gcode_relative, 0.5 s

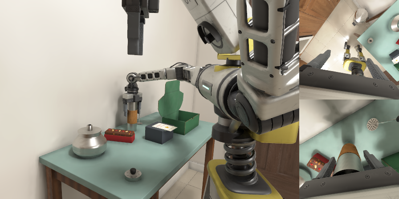R 387 -581 109, 0 0 -100, -71 -70 0, 86. L 305 153 454, 0 0 -100, 0 -100 0, 110. Base. Camera 264 613 440, 2 -98 -20, -100 -3 3

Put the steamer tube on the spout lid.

T1 G91 G1 X0.1 Y0.0 Z-1.4 A0.0 B0.0 C0.0 S50.4
